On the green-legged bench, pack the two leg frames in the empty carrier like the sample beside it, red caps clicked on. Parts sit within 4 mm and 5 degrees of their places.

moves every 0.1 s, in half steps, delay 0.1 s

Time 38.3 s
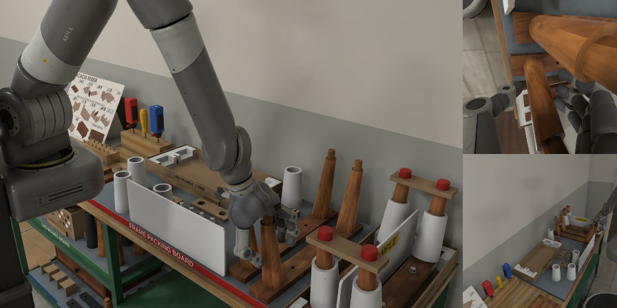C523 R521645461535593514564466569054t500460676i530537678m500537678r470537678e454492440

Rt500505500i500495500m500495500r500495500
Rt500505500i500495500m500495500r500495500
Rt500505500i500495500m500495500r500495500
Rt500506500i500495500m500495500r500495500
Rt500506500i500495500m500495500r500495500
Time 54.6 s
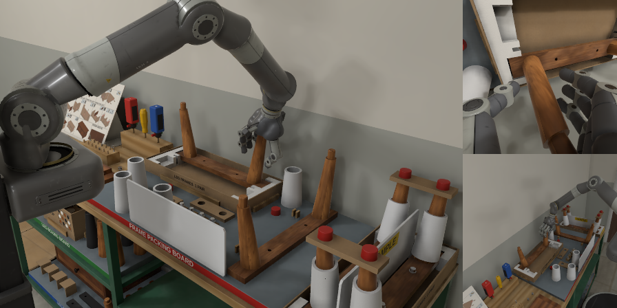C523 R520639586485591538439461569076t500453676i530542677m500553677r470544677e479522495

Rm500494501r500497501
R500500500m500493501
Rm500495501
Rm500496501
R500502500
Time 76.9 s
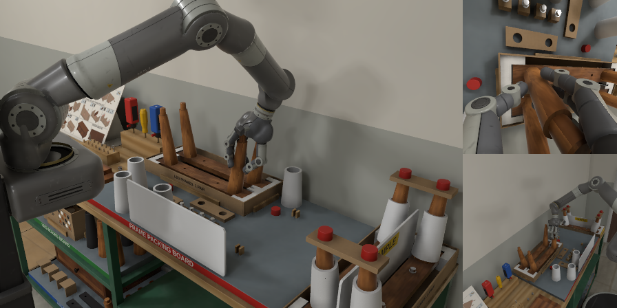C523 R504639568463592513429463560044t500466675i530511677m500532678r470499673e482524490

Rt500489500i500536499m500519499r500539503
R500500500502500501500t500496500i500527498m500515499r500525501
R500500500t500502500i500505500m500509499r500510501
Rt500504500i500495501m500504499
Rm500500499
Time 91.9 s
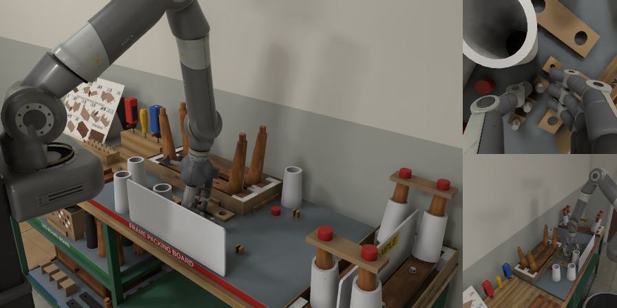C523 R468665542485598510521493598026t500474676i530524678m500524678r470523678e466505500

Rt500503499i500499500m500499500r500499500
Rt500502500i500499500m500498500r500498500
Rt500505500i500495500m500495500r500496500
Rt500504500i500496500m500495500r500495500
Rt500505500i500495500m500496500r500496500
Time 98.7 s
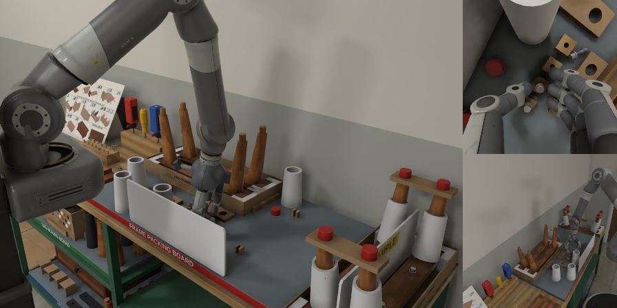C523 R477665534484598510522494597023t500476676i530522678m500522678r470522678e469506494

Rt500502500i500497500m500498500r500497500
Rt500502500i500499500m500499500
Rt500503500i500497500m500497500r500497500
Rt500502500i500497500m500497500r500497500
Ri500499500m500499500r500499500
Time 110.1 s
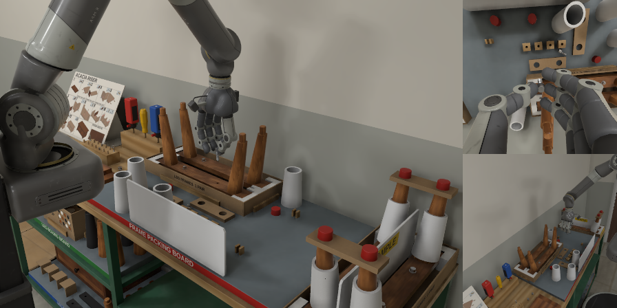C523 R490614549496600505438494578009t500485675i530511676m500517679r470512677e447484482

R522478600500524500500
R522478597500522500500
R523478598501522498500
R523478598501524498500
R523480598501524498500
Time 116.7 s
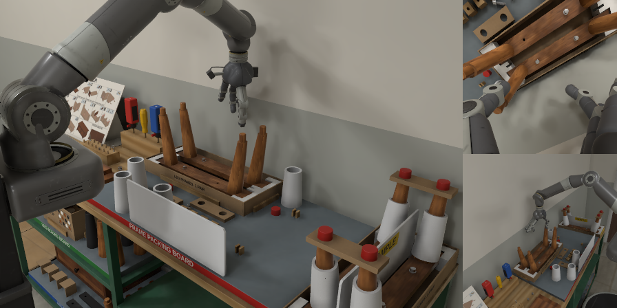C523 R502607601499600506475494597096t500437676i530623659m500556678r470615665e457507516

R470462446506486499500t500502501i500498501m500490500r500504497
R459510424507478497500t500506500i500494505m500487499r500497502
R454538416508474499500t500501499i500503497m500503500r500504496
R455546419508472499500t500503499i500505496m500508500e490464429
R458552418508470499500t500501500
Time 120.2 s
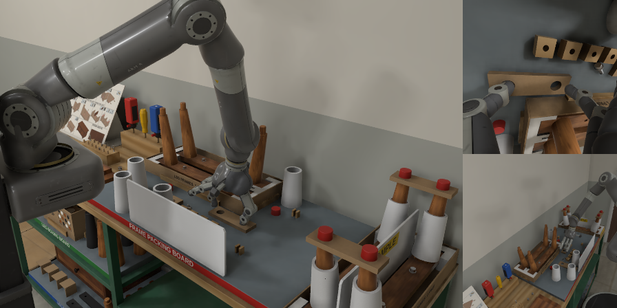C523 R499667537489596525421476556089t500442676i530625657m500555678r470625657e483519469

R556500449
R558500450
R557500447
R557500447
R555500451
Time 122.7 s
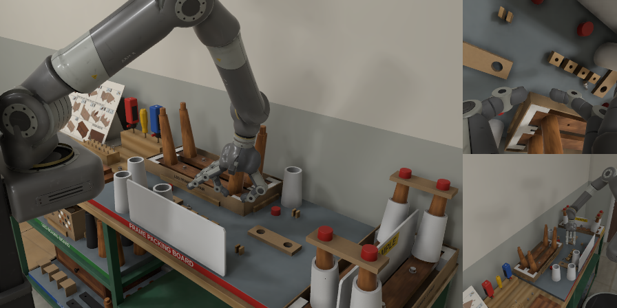C523 R498651534485599505405484528032t500468656i530625657m500524660r470625657e476509471

R419470562488474499500t500505502m500497500
R420470561488472499500t500506501
R419470558487472501500t500505500
R420474561487474501500t500505500
R425494557487474501500t500499500m500499500
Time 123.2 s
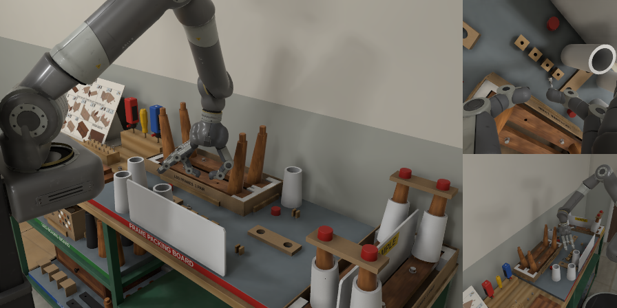C523 R473642552487598488401487502022t500475658i530625657m500520660r470625657e466502493

R434518548490478500500t500501499i500498502m500496498r500498502
R458550531494486501500t500502500i500500499m500499500r500501500
R485574514497494500500t500502499i500499500m500498499r500499501
R496582502t500502500i500501499m500502501r500500499
R500576500
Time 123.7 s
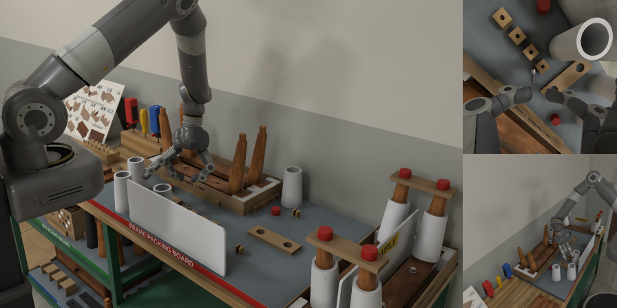C523 R463656559489597481401487491019t500476657i530624657m500518659r470622659e467513509

R500560500r500503497
R500544500t500501500r500503497
R501524498r500503497
hold
Rr500503497
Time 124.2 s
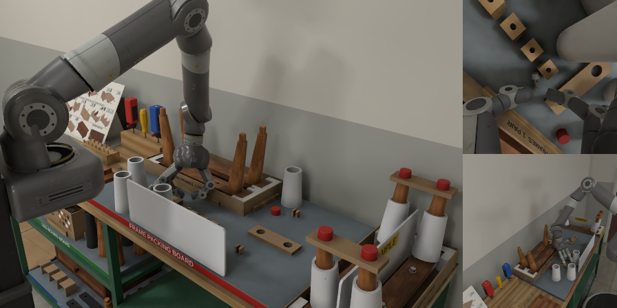C523 R463666559489598481401487491019t500477658i530625657m500520660r470619662e470520513

Rr500503497
R502502501r500503497
R500516500r500503497
R500528500r500504496
R500532500
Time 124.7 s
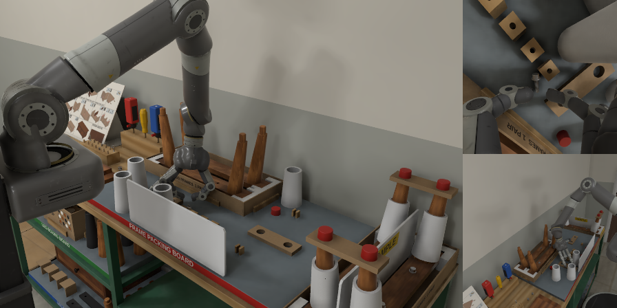C523 R463670559489598481401487491019t500478658i530625657m500520660r470615665e470522514

R500528500r500506495
R498522499
R500516500
Rr500505496
R500502500r500505496
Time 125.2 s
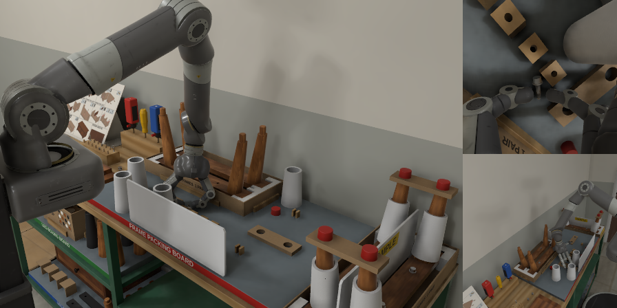C523 R463675559489598481401487491018t500478657i530625657m500520660r470618663e471526516

Rr500505496
Rt500499501r500504496
Rt500503501m500496500
Rt500504501m500495500
Rm500495500
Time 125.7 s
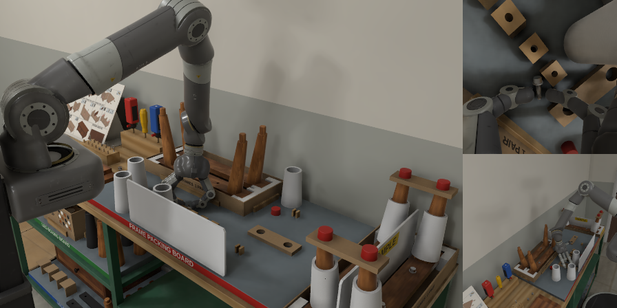C523 R463675559489598481401487491016t500479657i530625657m500518660r470624658e471526516

Rt500504500m500495500
Rt500504500m500495500
Rm500495500
Rt500504500m500495500
Rt500504500m500495500
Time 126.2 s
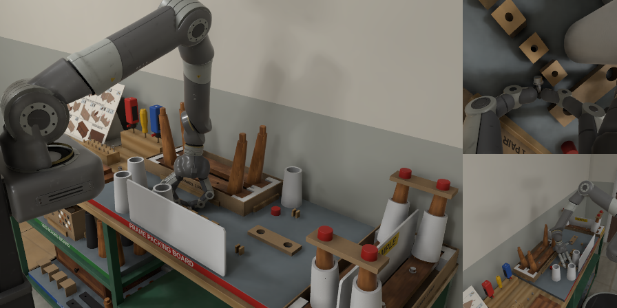C523 R463675559489598481401487491003t500484658i530625657m500511660r470624657e471526516

Rt500501500m500499500
Rt500500499i500498501m500497498r500499501
Rt500501498i500493506m500495496r500494505
Ri500493506r500493506
Rt500502499i500492506m500496498r500492506
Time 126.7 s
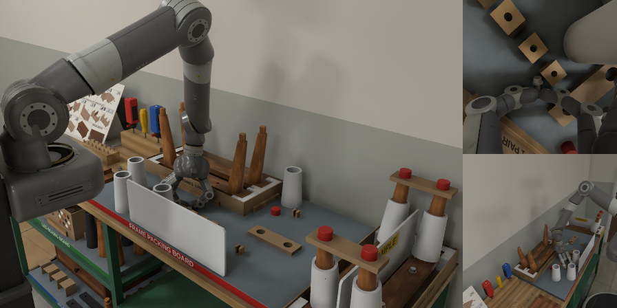C523 R463675559489598481401487491001t500485657i530621660m500509660r470621660e471526516

Ri500492506r500492506
R500498500i500492505r500492506
R500494500i500492505r500492505
R500488500i500493505r500492505
R501484498
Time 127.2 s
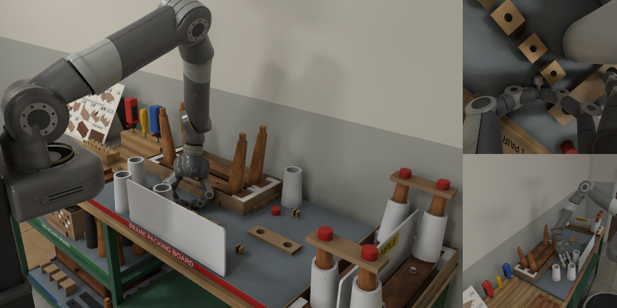C523 R463674559489598481401487491000t500485657i530607670m500508659r470608669e471525515

R504484498
R506484495
R507486493
R509490491
hold
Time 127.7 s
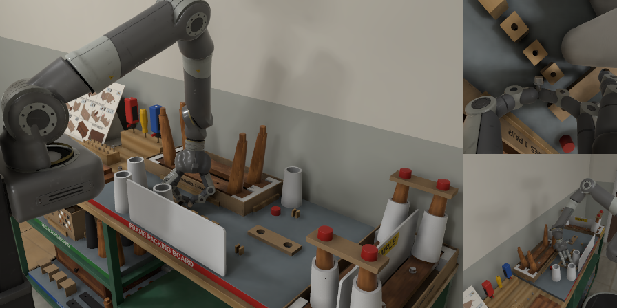C523 R465670557489598481401487491000t500485657i530605672m500508659r470605671e471522513

R501498498
hold
hold
R500480500
R501458498500502500500
R506450492500512500500
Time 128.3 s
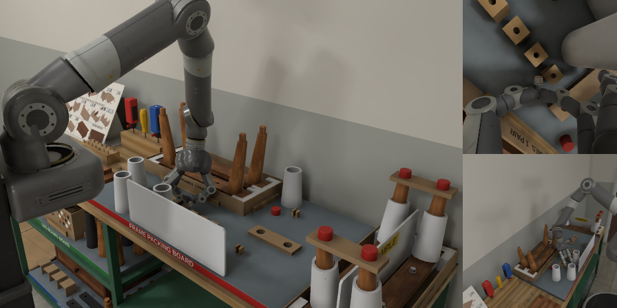C523 R465668557489598481401487491000t500485657i530605672m500508660r470605671e471521512

R513456485500524500500
R518470481500534503500t500503499r500498501
R521486478500538503500i500499500
R523494475502540501500m500496498r500497502
R523496475502542501500i500498501r500497502
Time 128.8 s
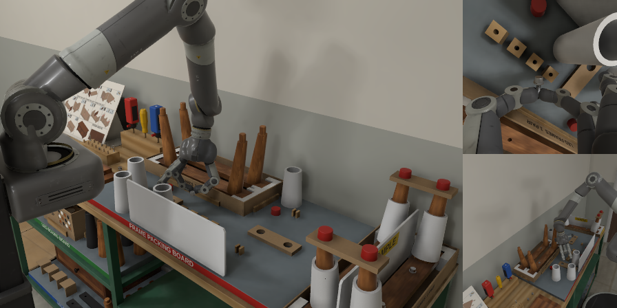C523 R469658553483598486403486519000t500485657i530604672m500508660r470604672e471512501

R524496473500544503500i500497502
R525498471500544503500
R527498470502548501500e514494453
R528496468503552502500e512492449
R530494465503554502500e505488452
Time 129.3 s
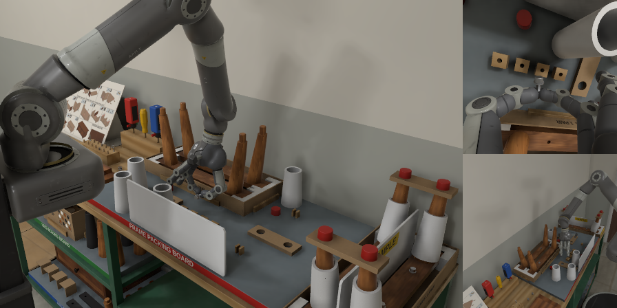C523 R476657545478597496421484559000t500485657i530601674m500508660r470601673e474510490

R530494465502556501500e503488455
R530496465502558501500e500486456
R528496464503558502500
R527496465503554502500
R526496467503552500500
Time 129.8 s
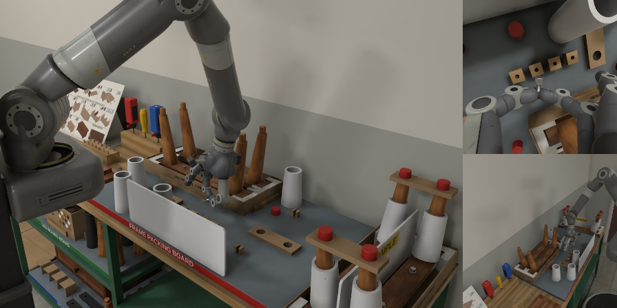C523 R484656536478597511464481591000t500485657i530601674m500508660r470601674e474507478

R527496470501552498500
R525494469503552500500
R526494467503552500500
R527496465503554500500
R529496467503558500500
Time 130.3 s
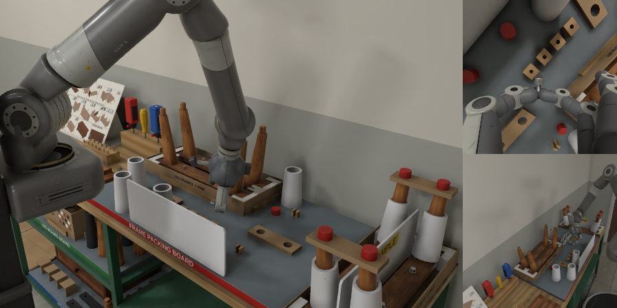C523 R492655527487597522513479597000t500485657i530601674m500508660r470601674e471502470

R529496467503558500500
R527496465501558498500
R526498467501558498500
R528510468502556497500
R525528469504552498500
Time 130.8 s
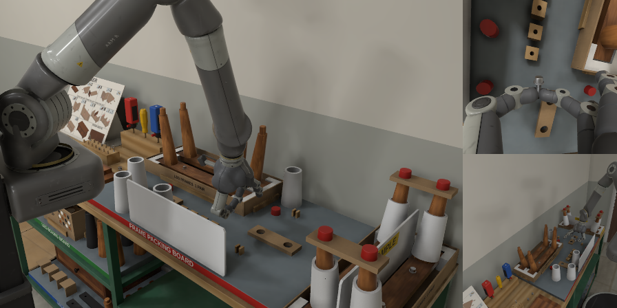C523 R500654518503596527563477574000t500485657i530601674m500508660r470601674e468499467

R518554478503536500500
R509572491500516500500
R502568497498504499500
R500550500
R498530499
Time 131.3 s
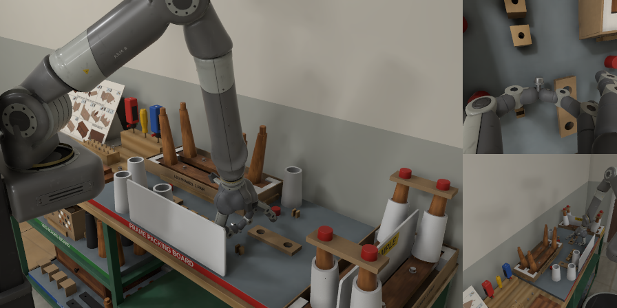C523 R504670514509596527578476558000t500485657i530601674m500508660r470601674e478512467

R500516500
R500510500
R499510502500502500500
R499506502
R500502500
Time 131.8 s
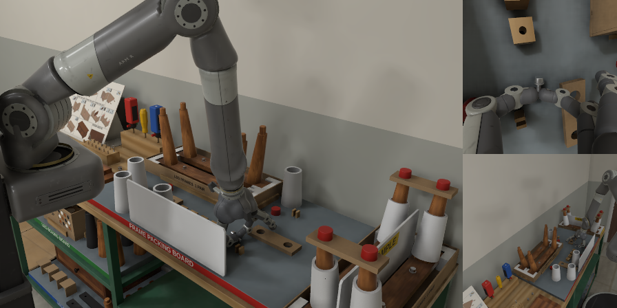C523 R504674514509596527579476557000t500485657i530601674m500508660r470601674e480514468

hold
hold
Rt500502499m500497499r500499500
Rt500501500m500499500
Rt500499500m500501500r500501500
Rt500498500m500502500r500501500
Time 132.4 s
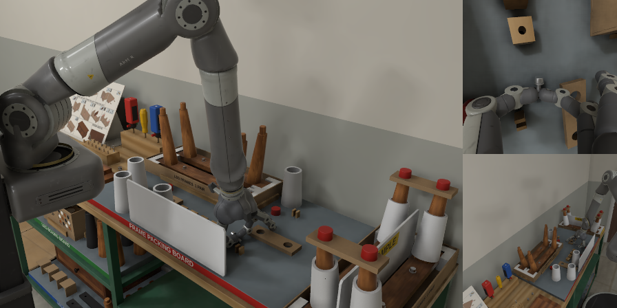C523 R504674514510596527578476557000t500485658i530601674m500508660r470600674e480515468

Rt500496500m500504500
Rt500491500i500508495m500510500r500507496
Rt500491500i500515490m500513500r500515490
Ri500516489r500516490
Ri500514490r500514489
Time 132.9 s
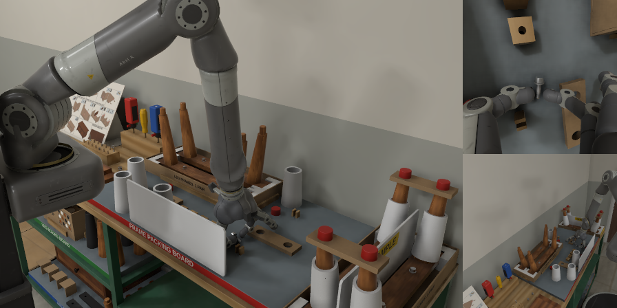C523 R504674514510596527578476557016t500478658i530608669m500518660r470608670e480514468

Rt500498501i500510492r500509492
Rt500498501i500506495r500506495
Rr500504497
Ri500502498
hold
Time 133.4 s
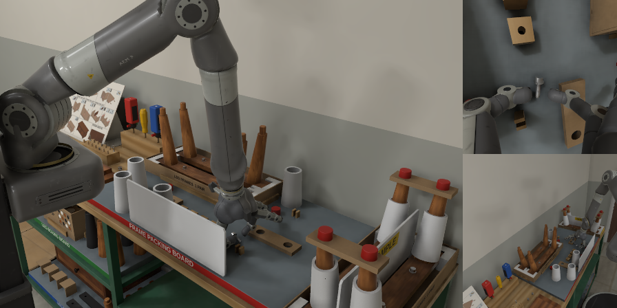C523 R504674514509596527578476557024t500475657i530624657m500523660r470624657e480514468

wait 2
R498498499t500498502
R497484500
R499470502497500498500t500499501
R497470505489500495500t500501499
R494476508483500493500
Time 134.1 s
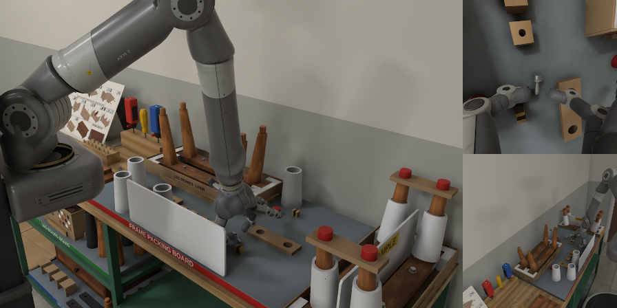C523 R503670514511596525578476558026t500474659i530624657m500523660r470624657e478511469

R493482510481500492500
R494482508480500490500
R495484507480500490500
R494486508481502492500
R494488508481502492500
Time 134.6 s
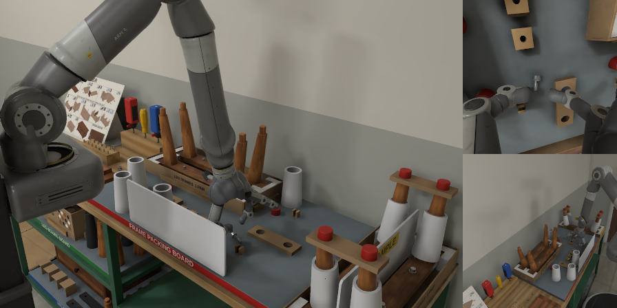C523 R502664516519598507577481561025t500475658i530624657m500523660r470624657e463502500

R495490507480500490500
R495490507480500490500
R494494508481502492500
R494498508480502490500
R495506507481500492500
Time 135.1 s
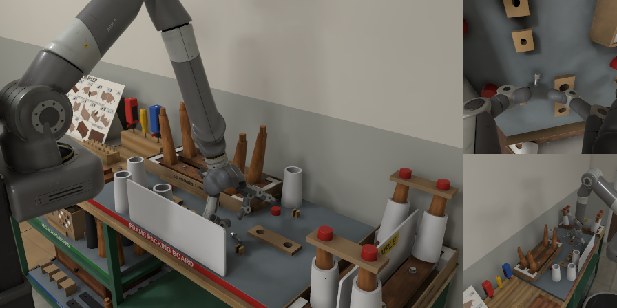C523 R500662517526596492576485563025t500475658i530624657m500523660r470624657e448503520

R497518505487500493500
R499522502492500497500
hold
R500504500
hold
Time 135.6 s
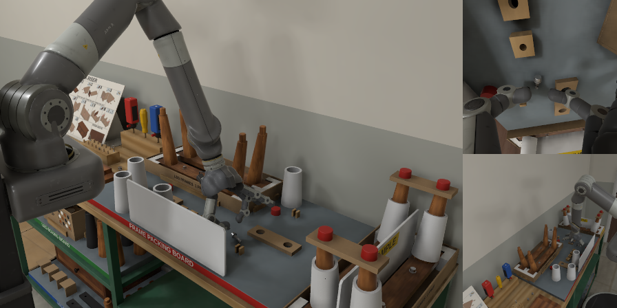C523 R500666518529594484575487564025t500475658i530624657m500523660r470624657e439510535

hold
R500514500
R500526500
R502530501
R502528501
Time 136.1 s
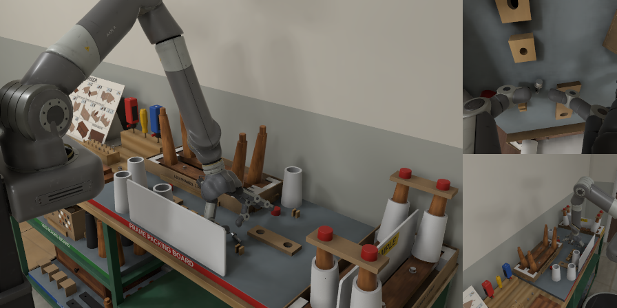C523 R500670518529594484575488564025t500475658i530624657m500523660r470624657e441513536

R500524500501500498500
R500520500
hold
R500502500
hold
hold
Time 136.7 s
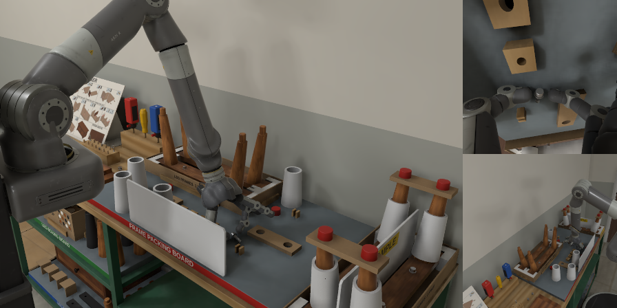C523 R500674518530594484575487564025t500475657i530624657m500523660r470624657e444518537

Rt500504501m500495500
hold
Rm500495500
Rt500504500m500495500
Rm500495500
Rt500504500m500495500
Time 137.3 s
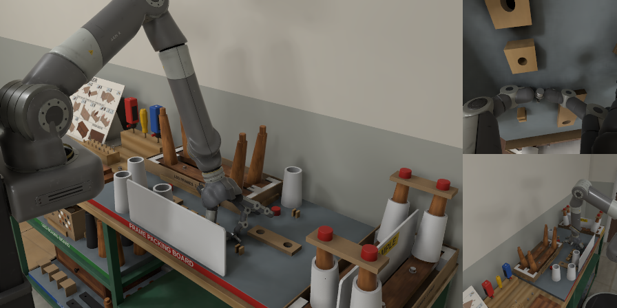C523 R500674518530594484575487564013t500480658i530624657m500516660r470624657e444517537

Rt500504500m500495500
Rt500504500m500498500
Rt500500499i500499501m500498498r500499501
Rt500501498i500495505m500495497r500494505
Ri500493506m500495497r500493506
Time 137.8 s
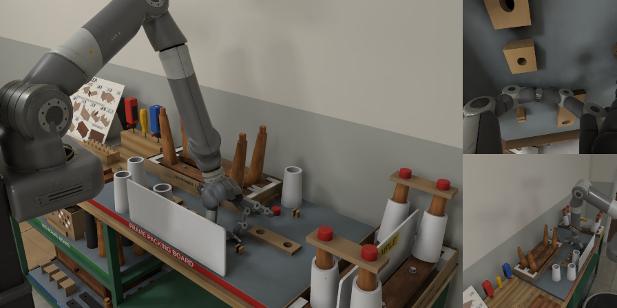C523 R500674518530594484575487564009t500481658i530624657m500513660r470624658e444517537

Rt500502499i500493506m500496498r500492506
Ri500493505m500497499r500492506
Ri500494505
Ri500495504r500495503
R500494500i500497502
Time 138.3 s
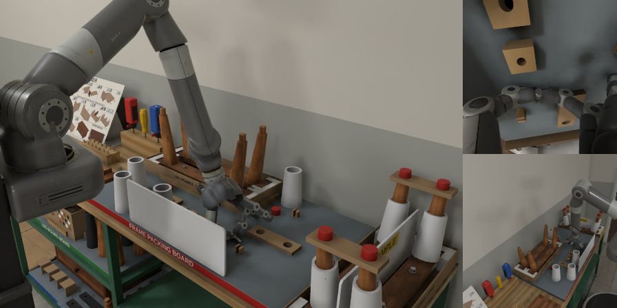C523 R500675518530594484575487564009t500481658i530614666m500513660r470613667e444518537

R500486500i500502498
R501476498498500506500i500502499
R503470500498500513500i500499501
R502466501499502522500i500498501
R499464502505500528500i500501499
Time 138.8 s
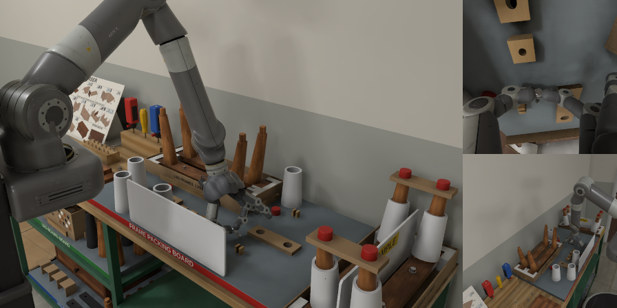C523 R500669518523596484576493564009t500481658i530613667m500513660r470610668e443513534

R496466502513500529500i500500499m500496498
R492472501520500527500i500497502r500498501
R489478505527498524500t500503499i500494504m500495498r500496503e558470399
R488482506531500522500i500492505r500495503e554478401
R488486506532500520500r500494504e550488403
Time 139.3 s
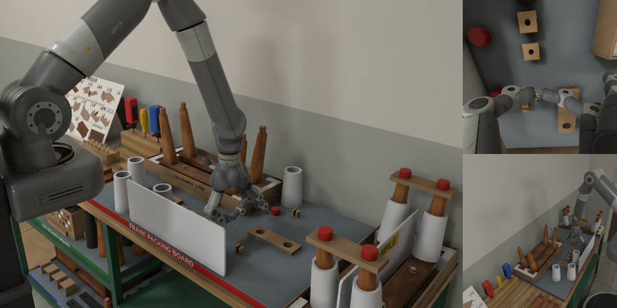C523 R497661520499600500576501565009t500481658i530609669m500513660r470608669e455503513

R488488506530500519500i500495503m500494497r500495503
R487490505530500519500i500496502r500496502
R487488508533502519500
R488490506533502519500
R487490505533500519500
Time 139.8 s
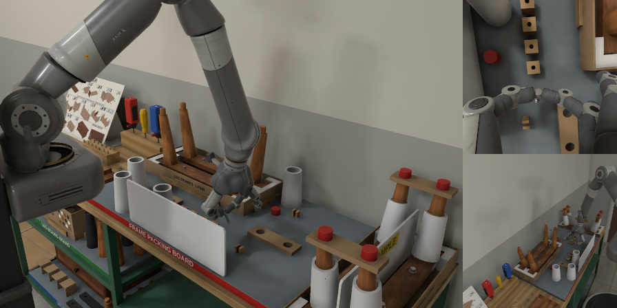C523 R493658522481593530576495564008t500481658i530601673m500513660r470601673e470503483

R485492507532500520500
R487494508532502520500i500499501m500495497r500499501
R489498509531502522500
R487502508530502524500
R487506508528500523500
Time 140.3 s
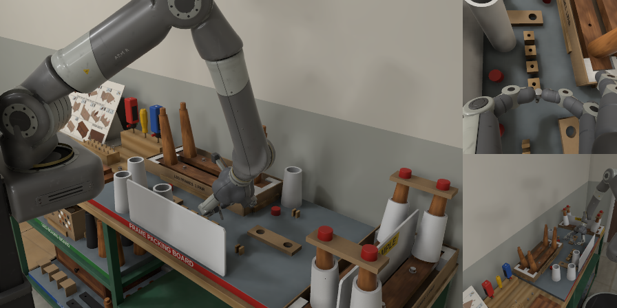C523 R489656525464576555578492562008t500481658i530600674m500513660r470600674e479514465

R489508509528500523500
R490512507527502524500i500500499m500495498r500501499
R490516507524502525500i500501499
R491514509521500522500
R493512507517500517500t500502499i500504498m500497498r500504498
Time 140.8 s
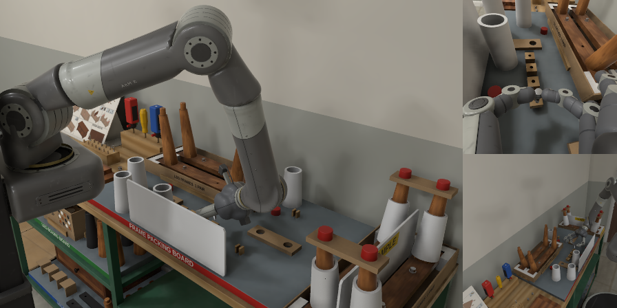C523 R486658528450551570579495561008t500481658i530601673m500513660r470601673e488533454

R495508504509502511500i500506497r500506497
R496504502504500505500i500507496r500507496
Rr500505497
hold
Ri500503498r500502499
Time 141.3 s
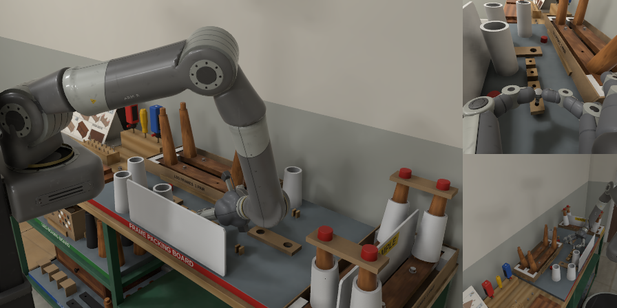C523 R485659528447546572580497560009t500481658i530609669m500513660r470609669e490538452

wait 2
R500506500
R500512500
R499514502
R499512502
R500512500
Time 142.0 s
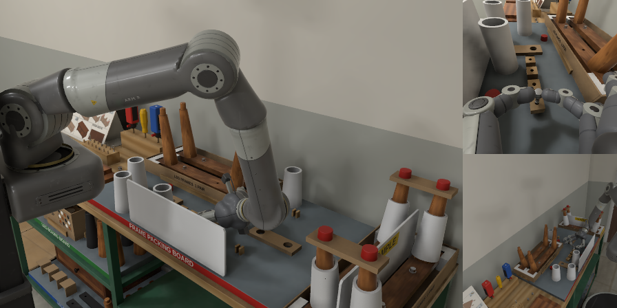C523 R485662528447546572580497560009t500481658i530610668m500513660r470610668e490540453

R500514500
R500516500
R500516500
hold
hold
